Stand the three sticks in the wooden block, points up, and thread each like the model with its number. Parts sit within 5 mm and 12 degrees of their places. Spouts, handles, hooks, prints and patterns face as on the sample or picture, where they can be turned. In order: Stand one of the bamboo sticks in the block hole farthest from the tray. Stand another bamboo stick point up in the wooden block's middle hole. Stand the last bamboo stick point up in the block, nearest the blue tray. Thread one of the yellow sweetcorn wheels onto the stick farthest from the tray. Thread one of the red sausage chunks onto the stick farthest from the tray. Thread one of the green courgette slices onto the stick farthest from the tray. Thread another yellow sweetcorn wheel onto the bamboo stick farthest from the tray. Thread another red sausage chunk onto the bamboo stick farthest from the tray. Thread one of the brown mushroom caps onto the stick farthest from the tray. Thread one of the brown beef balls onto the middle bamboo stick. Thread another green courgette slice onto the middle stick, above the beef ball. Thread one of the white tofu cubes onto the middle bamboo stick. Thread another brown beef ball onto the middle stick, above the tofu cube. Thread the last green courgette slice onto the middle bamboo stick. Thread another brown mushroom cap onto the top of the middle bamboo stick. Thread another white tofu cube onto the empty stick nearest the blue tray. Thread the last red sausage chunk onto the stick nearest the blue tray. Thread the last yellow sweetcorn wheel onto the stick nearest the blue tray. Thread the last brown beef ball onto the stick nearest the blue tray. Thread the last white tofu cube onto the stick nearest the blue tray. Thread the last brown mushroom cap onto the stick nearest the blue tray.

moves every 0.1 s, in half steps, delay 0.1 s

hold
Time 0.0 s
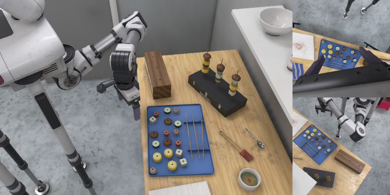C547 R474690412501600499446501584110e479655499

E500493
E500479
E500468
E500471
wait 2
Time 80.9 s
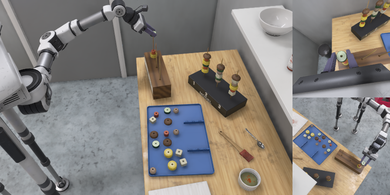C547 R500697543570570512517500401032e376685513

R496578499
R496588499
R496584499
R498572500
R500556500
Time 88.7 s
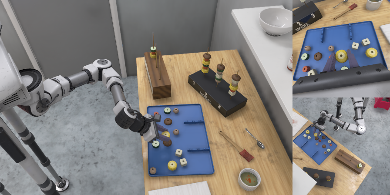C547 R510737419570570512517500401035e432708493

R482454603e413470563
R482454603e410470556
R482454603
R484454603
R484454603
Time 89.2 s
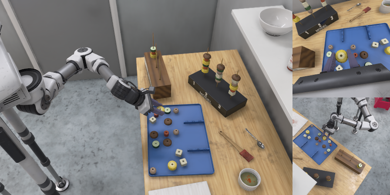C547 R505725445570570512517500401035e409702507

R482454603
R482454603
R482454603
R482454603
R484454605
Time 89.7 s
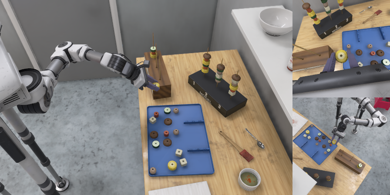C547 R501713471570570512517500401035e387698512

R484454603
R482454603
R482452603
R482452604
R482454603
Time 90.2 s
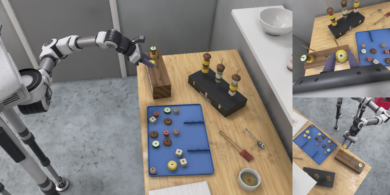C547 R496701498570571512516500401035e374694513

R482454603
R482454603
R482454603
R483456599
R486462583
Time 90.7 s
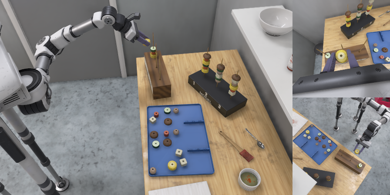C547 R491689524570571512516500401035e370689513

R490472565
R495484536
hold
R500500500
hold
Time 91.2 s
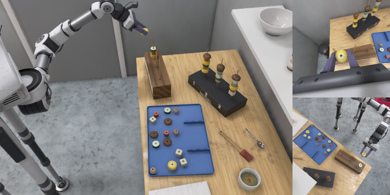C547 R489685533570570512517500401035e370687513

hold
hold
R519502518500500500504
R536504537
R548506548
R546508546
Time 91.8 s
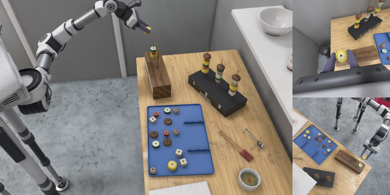C547 R495686539570571511516500401035e376686513

R533516531
R515528517
R503534507
R500534502
R500534500
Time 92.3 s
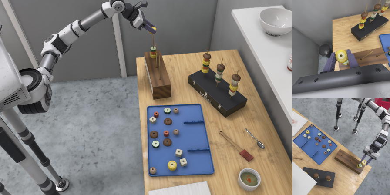C547 R500691543571570512517500401035e380689513

R500544500
R502542500
R502538502
hold
hold
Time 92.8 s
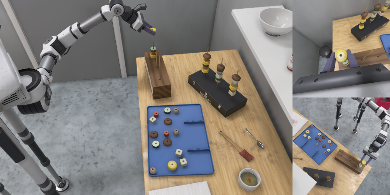C547 R499693543572568513517501401035e379691513

R502516502
R502504502497500506511
R504502501
R502500498
hold
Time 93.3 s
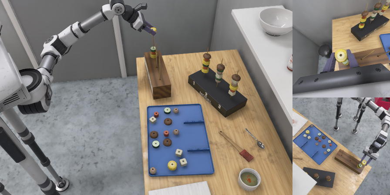C547 R500694543570570512517500401035e380690513

hold
hold
hold
hold
R498494502498500510500
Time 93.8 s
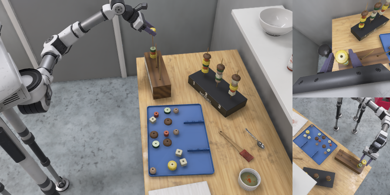C547 R500694543570570512517500401046e380690513

R496484501498500522500
R496474499496500532500
R494472497495500536464
R494476497494500540500
R496482497494500540500
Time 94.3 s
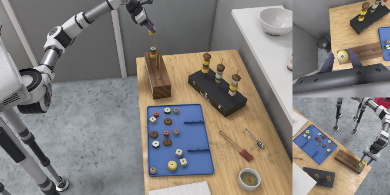C547 R498688543549587508517500401045e391674512

R500490498494500540500
R500500500494500540500
R500504500494500540500
R500504500494498540500
R502504500495498536500
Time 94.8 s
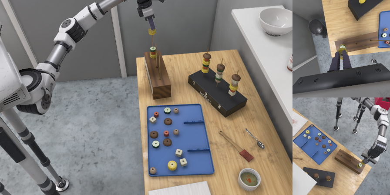C547 R498688542517599503517500401010e413662503

R500506500496500532500
R500516500496500520500
R500528500498500510500
R498538502
R500546502
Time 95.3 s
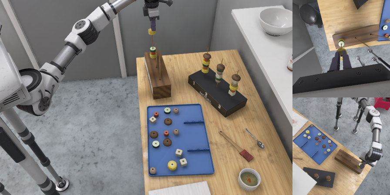C547 R498690542502600500516500401010e425661497

R501548504
hold
hold
R501548506
R503552507
R503552507
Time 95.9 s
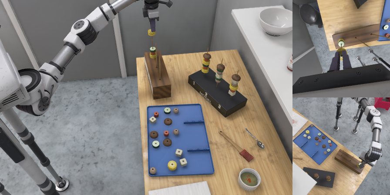C547 R498692541502600501516500401010e424662498

hold
hold
hold
R503560507501500496500
R505578507502500490500
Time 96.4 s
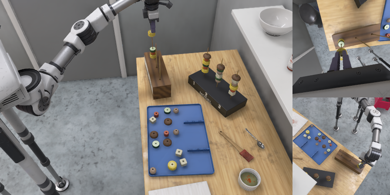C547 R498693542502600501516501401010e423663499

R505588507501500482500
R505586507500498478500
R503584507501498472500
R505582507502500466500e411576540
R503584505503500464500e408582535
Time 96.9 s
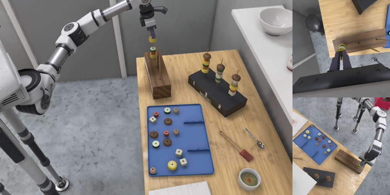C547 R499703542524597505517501401010e405673509

R503586505503500464500e411590528
R503584505505500464500e419586519
R504582503502500468500
R504578503501500476500
R506568503499500482500
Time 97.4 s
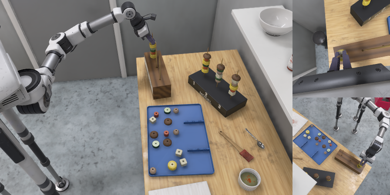C547 R499711543552585510517501401010e386689513

R514560503500500492500
R520556504498500500500
R518552503497500504500
R514548503
hold
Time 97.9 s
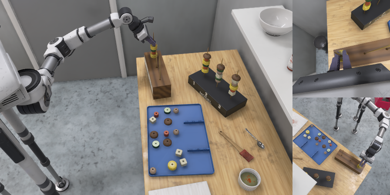C547 R500713543558581511517501401010e384693513

hold
R502534500
R496520499
R492506498
R487494495
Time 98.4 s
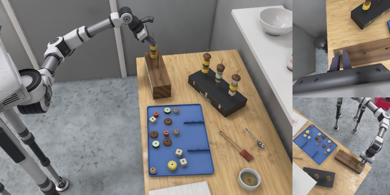C547 R499713543556582510517500401010e384692513

R469480490
R455472479500498498524
R458486451501490496500
R474512422501484496500
R490532404501482496500
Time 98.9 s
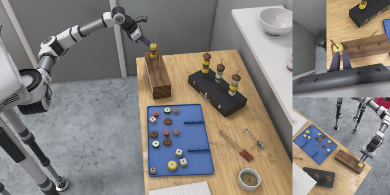C547 R491711534557581514523501403010e373692513

R497540402503482494500
R499542400503480494500e493528497
R501542398501480494500
R501542398501480494500
R501542400503482494500
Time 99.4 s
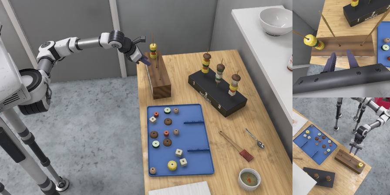C547 R491721508558578526539501408034e372698512

R501540400503480496500
R501540400501480496500
R503542401501480494500
R505542401503480494500
R511542402503480494500
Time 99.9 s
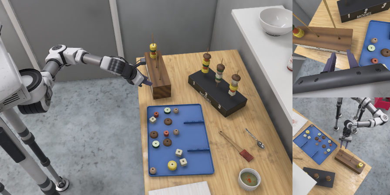C547 R492731483556574537555501416034e386704511

R517540403503480494500
R526540407501480494500e616490478
R533538413501482496500e625448475
R534532429503484496500e618432470
R527524446502488498500e591444471
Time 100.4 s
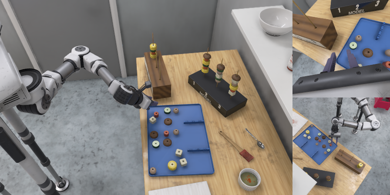C547 R499741460552571548568500426034e415699505

R516512470500494498500e548466483
Re516488493
hold
hold
hold
R500518500e504486499
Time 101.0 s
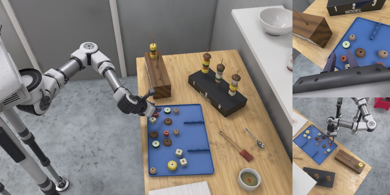C547 R501742456552570549569499428034e421695503

R500536500e509478498
R502544500e509486498
R500542500
R500536500
R500528500
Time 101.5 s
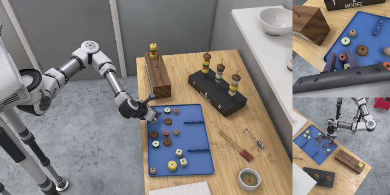C547 R501752456552570549569499428034e423693502

hold
R500504498
hold
R500500500500500500497
R500500500500500500496
hold
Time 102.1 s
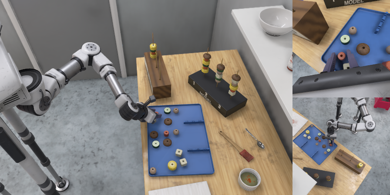C547 R501754456552570549569499428034e423695502

hold
R500500500500500500497
hold
R500500500500500500497
hold
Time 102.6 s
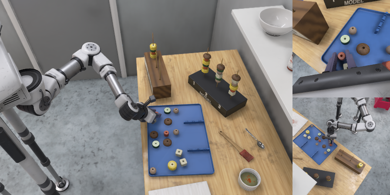C547 R501754456552570549569499428024e423695502

R500502500500500500497
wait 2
R500500500500500500497
hold
R500500500500500500496
R500500500500500500509
hold
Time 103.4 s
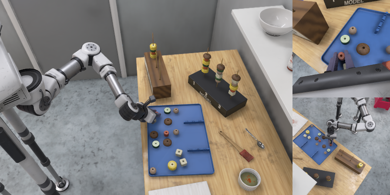C547 R501754456552570549569499428021e423695502

R500500500500500500509
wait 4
R499472504
R498444512500502500500
R496424534500508500500
R493424560500512500500
R491426578500516500500
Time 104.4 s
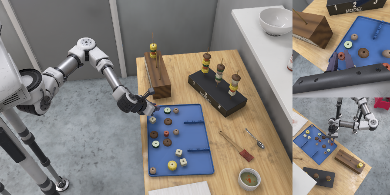C547 R500741463554570547566499425021e414687506

R490430586500520500500
R489430588500520500500
R489430590500520500500e387456517
R489432590500520500500e393456508
R487432587500520500500
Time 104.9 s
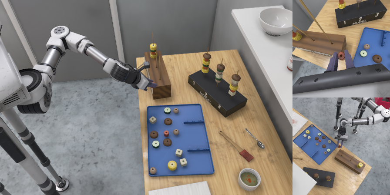C547 R497723485561570537552500415021e386675512

R487432587500520500500
R489430588500520498500
R489432590500520498500
R489432590500520500500
R489432588500520500500
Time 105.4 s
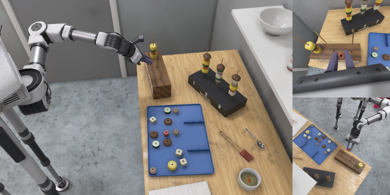C547 R494705507566570526536500407021e366669511

R489430588500520500500
R487432587500520500500
R488436585502520500500
R490446571502518500500
R494458554502514500500
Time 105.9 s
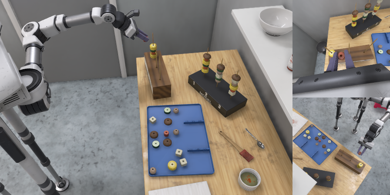C547 R490688529570570514520500402021e363669510

R496476530
R498492510
hold
hold
R521502520500500500507
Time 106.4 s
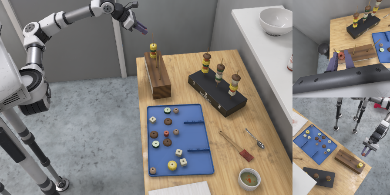C547 R490685532570570512517501401021e363669510

R541504540
R550510548
R543516543
R525524527
R512534512
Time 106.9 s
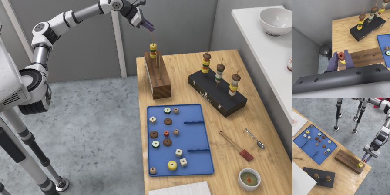C547 R499688542570571512516500401020e375671512

R502538502
R500536500
R498526500
R500516500
hold
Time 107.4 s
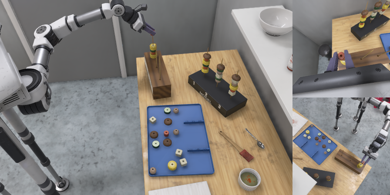C547 R499695542570570512517501401020e374675512

hold
R500530500
R500558502
R497576504
R498576502
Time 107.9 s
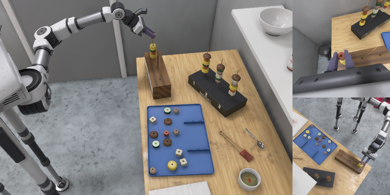C547 R499702543571570513517501401020e373679513

R500564500
R502548500
R502528502
R500514500
hold
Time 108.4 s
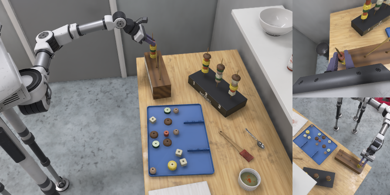C547 R500711543570570512517501401020e372683513

hold
R500504500
R500502500498500502515
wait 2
R500502500500500500500
hold
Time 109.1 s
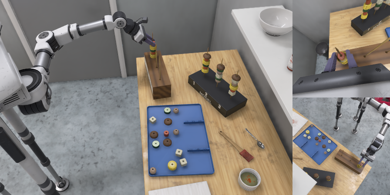C547 R499712543570570512517500401035e372683513

hold
hold
R478478496
R458460488500500500515
R442458460
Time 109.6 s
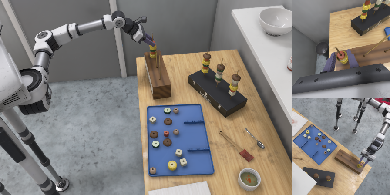C547 R495708542570570512517500401035e368682512

R445474428
R457496404
R474512391
R493528387
R507534389
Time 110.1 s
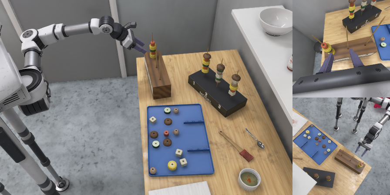C547 R487707519570570513517500401050e356678510

R519540392
R526544395
R536548397
R539550402
R541550402
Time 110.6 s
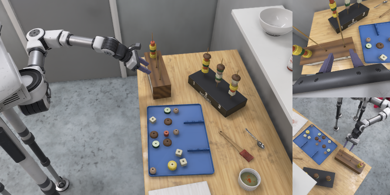C547 R494719492570570512517500401050e367679512

R541548404
R543550402
R543550404
R543550402
R543548404
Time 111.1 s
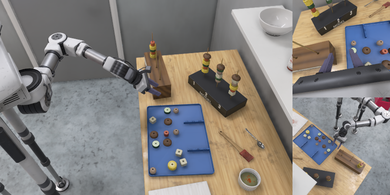C547 R505731468570570512517500401050e390689512

R543550404e604536477
R540546408e599532472
R534540421e583526473
R526532440e564524474
R515518466
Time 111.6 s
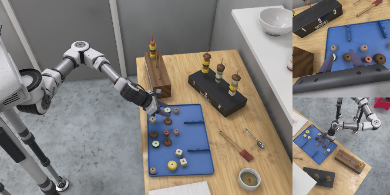C547 R515742446570570512517500401050e413697506

hold
hold
hold
hold
R500516500
R500534500
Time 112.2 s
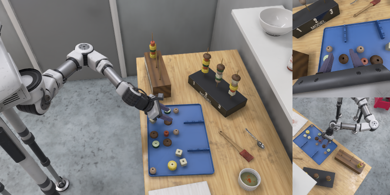C547 R515744445571570512517500401050e414698505

R500546500
R500542500
R500534500
R500526500
R500514502
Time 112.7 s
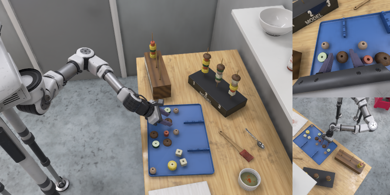C547 R515754445570570512517500401050e414704504

hold
R500500500
R500500500500500500497
hold
R500500500
R500500500500500500497
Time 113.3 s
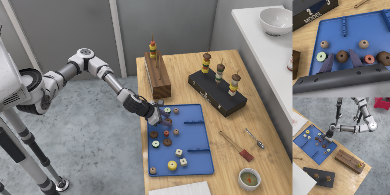C547 R515754445570570512517500401047e413705504

hold
R500500500500500500497
hold
R500500500500500500497
hold
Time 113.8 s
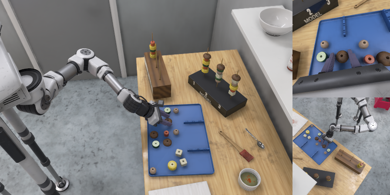C547 R515754445570570512517500401038e414705504

R500500500500500500497
hold
hold
hold
hold
R498472502
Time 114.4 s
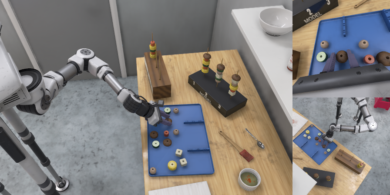C547 R515754445570570512517500401036e414705504

R494444509e494460511
R483428533
R473430558
R463434576
R460438582
